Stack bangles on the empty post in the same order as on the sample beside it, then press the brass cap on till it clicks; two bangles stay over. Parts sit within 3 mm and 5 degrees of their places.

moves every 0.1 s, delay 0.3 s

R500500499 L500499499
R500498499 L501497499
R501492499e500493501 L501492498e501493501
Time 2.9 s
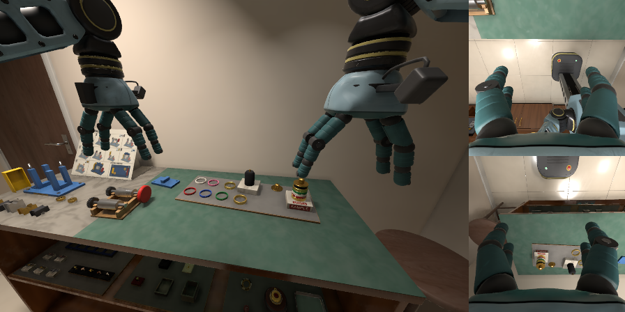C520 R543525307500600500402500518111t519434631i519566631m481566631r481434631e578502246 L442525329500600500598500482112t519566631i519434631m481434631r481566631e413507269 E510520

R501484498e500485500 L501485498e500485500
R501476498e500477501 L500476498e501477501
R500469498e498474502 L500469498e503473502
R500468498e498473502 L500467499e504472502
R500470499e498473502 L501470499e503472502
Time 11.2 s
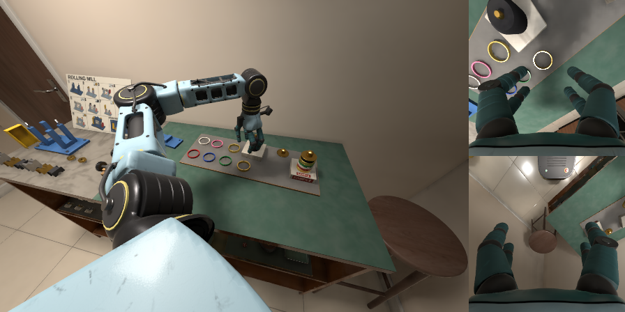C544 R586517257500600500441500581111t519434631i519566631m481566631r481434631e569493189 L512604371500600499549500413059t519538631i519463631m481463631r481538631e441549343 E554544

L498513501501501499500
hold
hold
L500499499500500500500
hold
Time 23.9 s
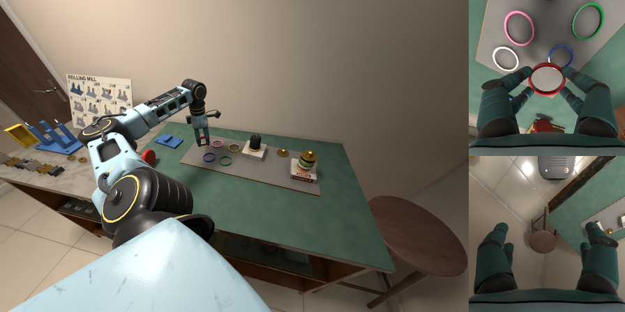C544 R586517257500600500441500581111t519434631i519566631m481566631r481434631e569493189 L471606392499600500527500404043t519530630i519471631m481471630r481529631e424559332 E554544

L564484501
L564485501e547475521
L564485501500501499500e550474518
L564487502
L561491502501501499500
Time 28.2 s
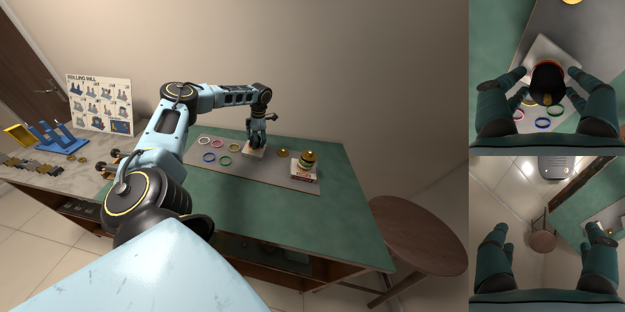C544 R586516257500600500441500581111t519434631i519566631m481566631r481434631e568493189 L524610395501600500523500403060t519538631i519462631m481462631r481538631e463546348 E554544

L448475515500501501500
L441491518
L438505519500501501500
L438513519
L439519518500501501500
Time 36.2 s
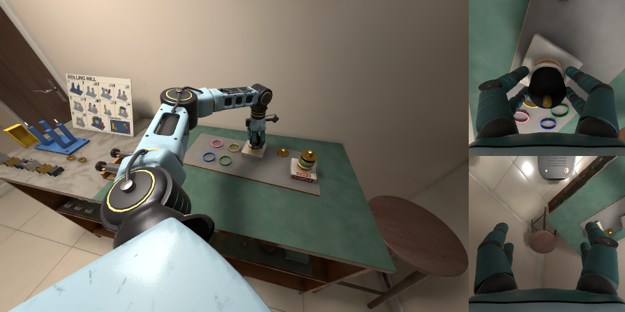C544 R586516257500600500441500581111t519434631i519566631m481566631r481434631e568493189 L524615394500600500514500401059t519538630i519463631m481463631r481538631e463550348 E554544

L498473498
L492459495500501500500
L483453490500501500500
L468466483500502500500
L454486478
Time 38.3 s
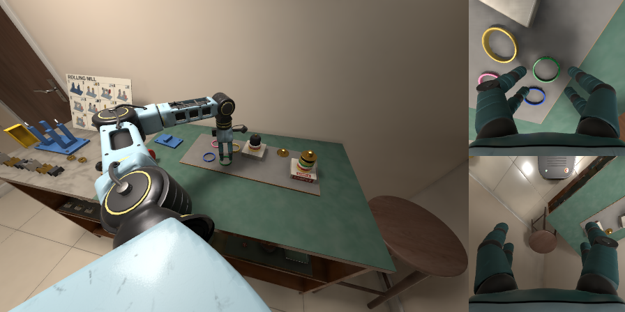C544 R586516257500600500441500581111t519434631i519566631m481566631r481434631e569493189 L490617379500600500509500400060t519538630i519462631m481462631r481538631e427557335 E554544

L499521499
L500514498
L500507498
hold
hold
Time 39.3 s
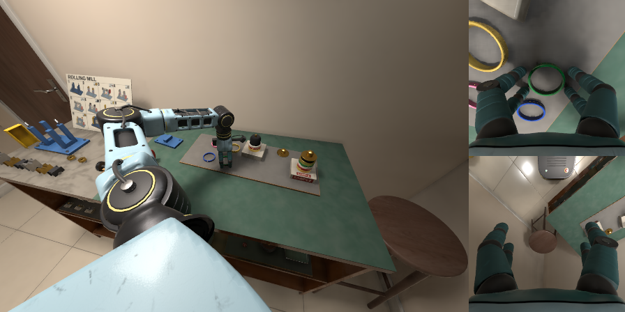C544 R586516257500600500441500581111t519434631i519566631m481566631r481434631e569493189 L490629379500600500509500400057t519536631i519463631m481464631r481537631e428557336 E554544

Li500518496m500518496r500482496
Lm500515497
L501492499
L502480500
L506465502
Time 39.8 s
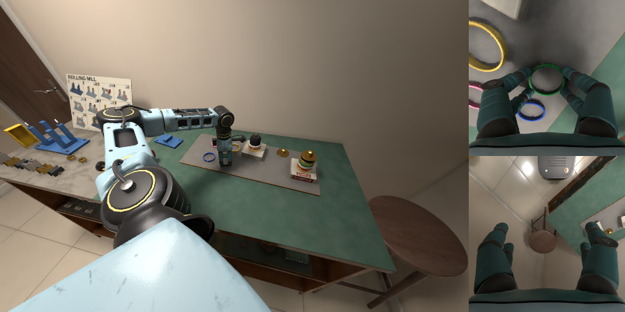C544 R586516257500600500441500581111t519434631i519566631m481566631r481434631e569493190 L490629379500600500509500400042t519530630i519471630m481472630r481530630e428557336 E554544

L512452504
L522446508
L532447513
L541453517
Re500500502 L548460520e548479523
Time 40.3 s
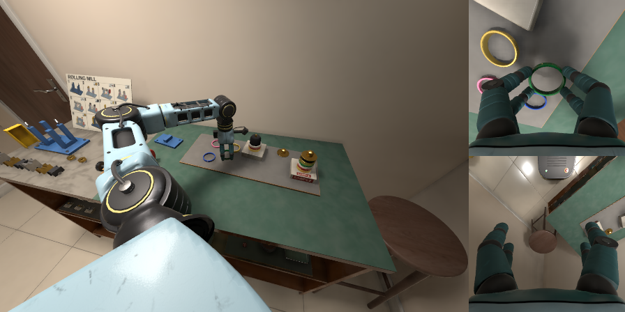C544 R586516257500600500441500581111t519434631i519566631m481566631r481434631e569493189 L495612381501600500508500400042t519530630i519471630m481472631r481530631e430556337 E554544

L552467521e556476522
L554472523e559475517
L550482521
L541494517
L528502511
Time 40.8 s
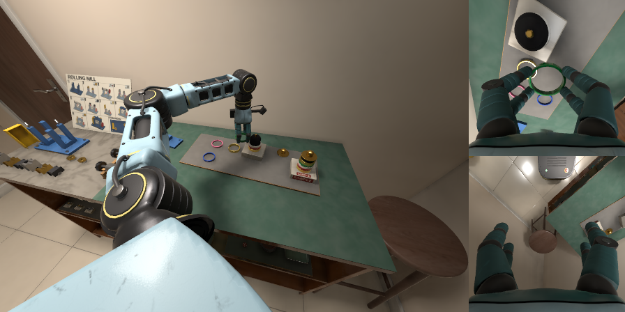C544 R586516257500600500441500581111t519434631i519566631m481566631r481434631e569493189 L515598390500600499509499400042t519530630i519471630m481472631r481530631e450547346 E554544

L515504505
hold
hold
hold
hold
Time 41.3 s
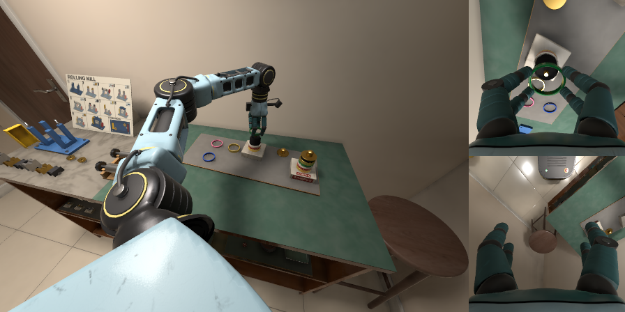C544 R585516257500600500441500581111t519434631i519566631m481566631r481434631e568493189 L524598394500600499509499400042t519530630i519471630m481472631r481530631e463545348 E554544

L500507499
L499515500
L499519500
L499517500
L499516499
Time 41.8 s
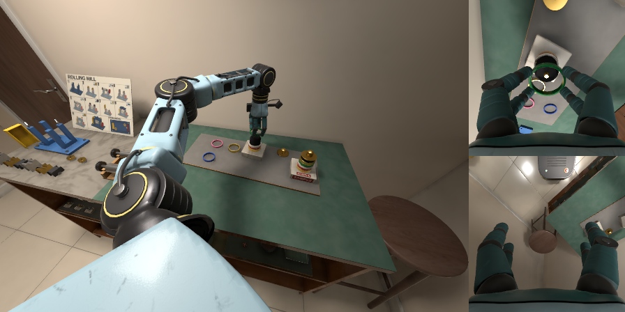C544 R586516257500600500441500581111t519434631i519566631m481566631r481434631e568493189 L524600394500600500509500400042t519529630i519471630m481472631r481530631e463545348 E554544

L500515498
L500516498
L500517498
L499515499
L499512498
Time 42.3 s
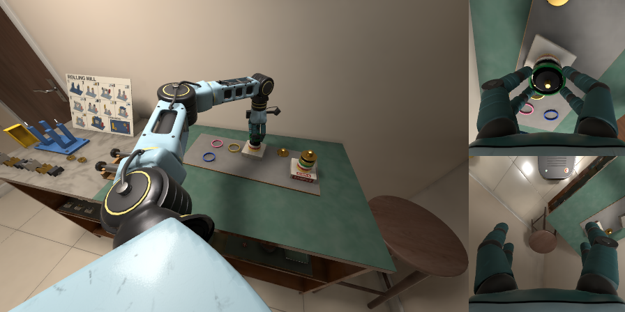C544 R586516257500600500441500581111t519434631i519566631m481566631r481434631e568493189 L524607395500600500509500400042t519529630i519471630m481472631r481530631e463548348 E554544

L499507498
L500503498
hold
hold
hold
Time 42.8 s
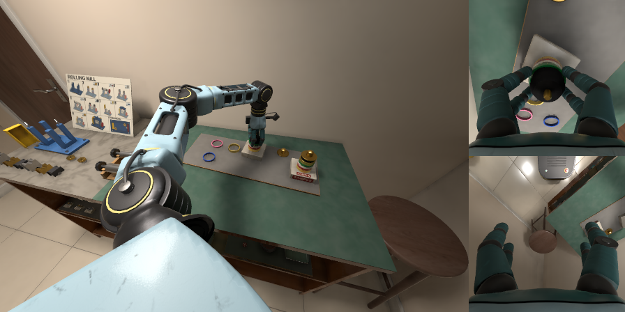C544 R586516257500600500441500581111t519434631i519566631m481566631r481434631e568493189 L524612394500600500509500400042t519530630i519471630m481472631r481530631e463549348 E554544

Lt499494499i500510498m500511498r500488498
Lt500498500i500503500m500503500r500497500
Lt500501500i500499500m500499500r500501500
Lt500503500i500497500m500497500r500503500
Lt500505500i500495500m500494500r500505500
Lt500512500i500488500m500487500r500512500
hold
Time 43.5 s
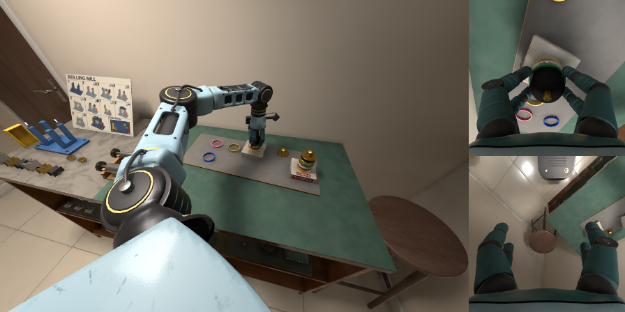C544 R586516257500600500441500581111t519434631i519566631m481566631r481434631e568493189 L524612395500600500509500400046t519531631i519469631m481470631r481531631e463549348 E554544

Lt499506500i500493500m500493500r500507500
Lr500502500
hold
L499497499
L499490499
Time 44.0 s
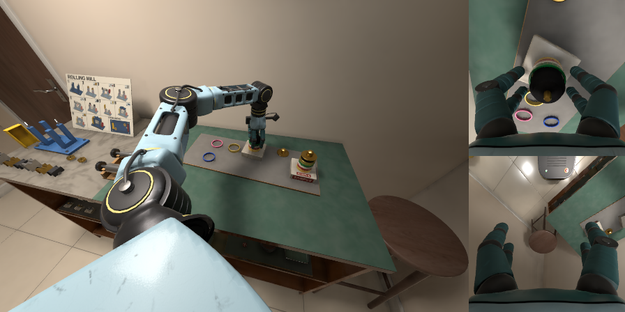C544 R586516257500600500441500581111t519434631i519566631m481566631r481434631e568493189 L524612395500600500509500400068t518542631i519458631m481458631r481542631e463549348 E554544

L497482499501501499500
L493473500501506495500
L486469501501510490500
L475475503500514487500
L465486506499515485500
L459501507499515485500
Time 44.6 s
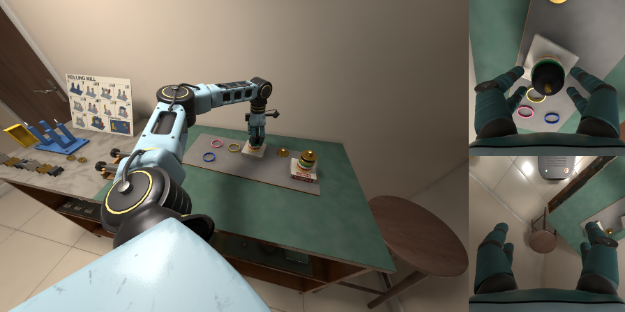C544 R586516257500600500441500581111t519434631i519566631m481566631r481434631e568493189 L522605395505600501503500400068t518542631i519458631m481458631r481542631e458548348 E554544

L459513508498515485500
L465522506498515485500
L472527505497515485500
L482527503496516485500
L489523502496514486500
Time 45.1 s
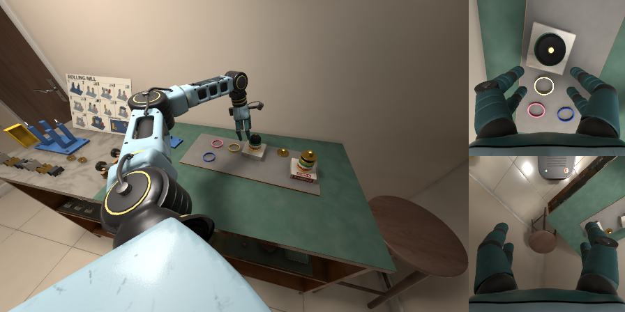C544 R586516257500600500441500581111t519434631i519566631m481566631r481434631e569493189 L508606398526596495481500402068t518542631i519458631m481458631r481542631e442552344 E554544

L494514501498510490500
L497507499499505495500
hold
L500499498
hold
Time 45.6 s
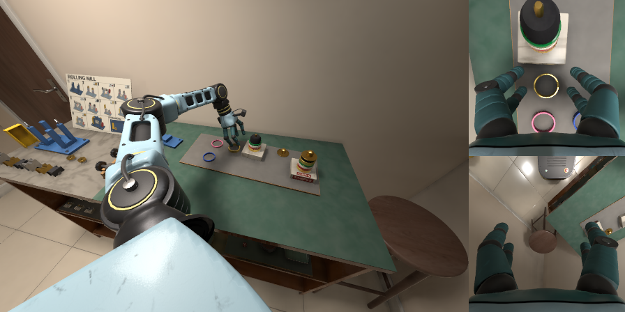C544 R586516257500600500441500581111t519434631i519566631m481566631r481434631e569493189 L503614399541590484464500407068t518542631i519458631m481458631r481542631e441554343 E554544

hold
L500506499
L500517499
L500526499
L500528499
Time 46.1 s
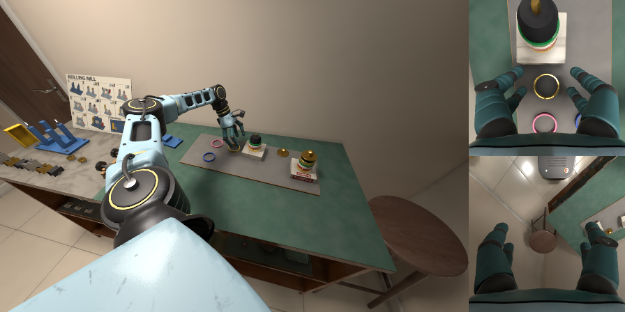C544 R586516257500600500441500581111t519434631i519566631m481566631r481434631e569493189 L503615399541590484464500407068t518542631i519458631m481458631r481542631e441555343 E554544

L499523499
L499517499e505501503
L499510498e503498502
hold
hold
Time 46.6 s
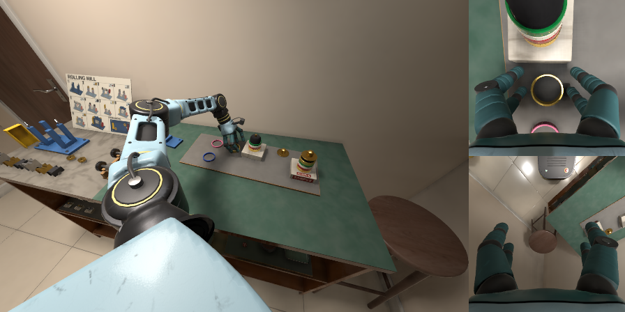C544 R586516257500600500441500581111t519434631i519566631m481566631r481434631e569493189 L503626399541590484464500407068t518542631i519458631m481458631r481542631e443556344 E554544

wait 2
Lt500498500i500502500m500501500r500499500
Lt500494500i500505500m500505500r500495500
hold
Lt500495500i500505500m500505500r500495500
Lt500495500i500505500m500505500r500495500
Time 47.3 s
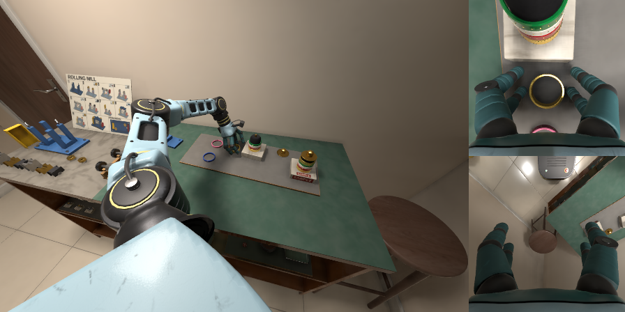C544 R586516257500600500441500581111t519434631i519566631m481566631r481434631e569493189 L503626399541590484464500407064t518540631i519460631m481459631r481541631e443556344 E554544

Lt500495500i500505500m500505500r500495500
Lm500505500r500495500
Lt500500501i500501500m500501500r500499500
Lt500498500i500505500m500506500r500494500
Lt500494499i500511499m500512499r500488499
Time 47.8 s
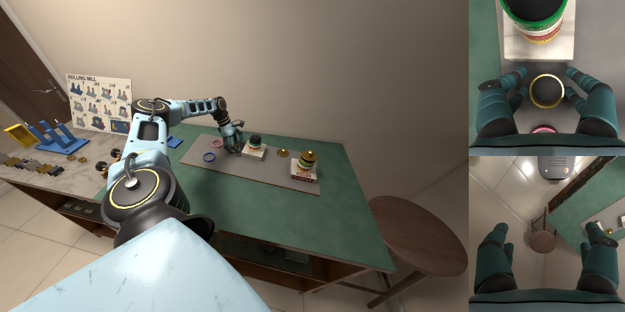C544 R586516257500600500441500581111t519434631i519566631m481566631r481434631e569493189 L503626399541590484464500407049t518532631i519467631m481463631r481537631e443556344 E554544

Lt500489498i500516497m500518497r500482497
L500491499t500492498i500512497m500517497r500483497
L501477499t500505501i500492501m500504500r500496500
L504458498500499500500i500488502m500505500r500496500
L508443496500498500500r500495500
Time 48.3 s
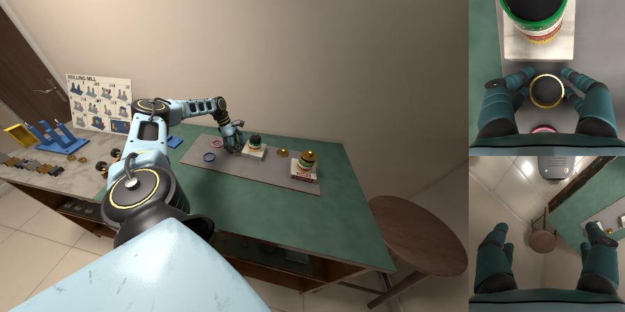C544 R586516257500600500441500581111t519434631i519566631m481566631r481434631e569493189 L503625399541590484464500407027t518523629i519481629m481465631r481535631e443556344 E554544

L516437494500497500500m500507500r500494500
L526437491500496500500m500508499r500493500
L539445489500496500500r500492500
L550456487500496500500m500509499r500491499
L551474486500496500500m500509499
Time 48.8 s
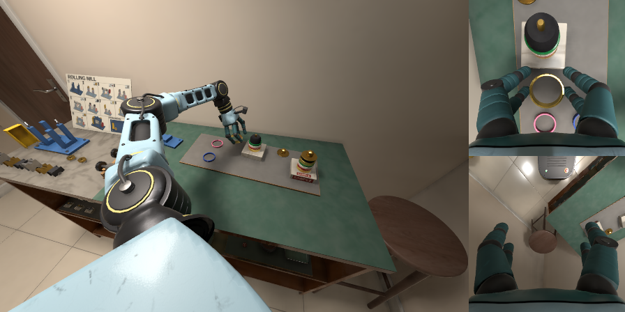C544 R586516257500600500441500581111t519434631i519566631m481566631r481434631e569493189 L510602398541590486468500405047t518532631i519468631m481464632r481536632e441553343 E554544

L544492488500496500500m500510499r500490499
L530502491500496499500r500489498
Lm500511498
L505501496500499499500r500488498
Lm500512498r500488498
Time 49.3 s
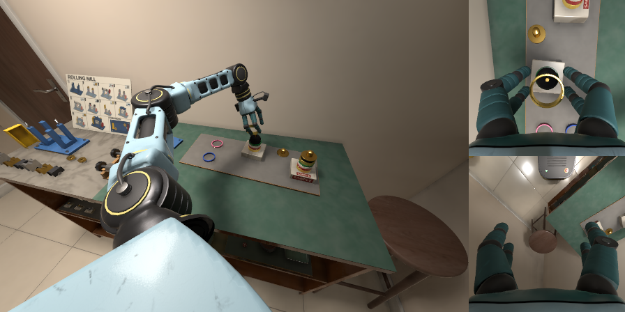C544 R586516257500600500441500581111t519434631i519566631m481566631r481434631e568493189 L526595394541590488473500404047t518532631i519468631m481465631r481536632e449550346 E554544

L500499498m500513498r500487498
Lr500486498
L500501499m500514498
L500507498m500515498r500485498
L499514498
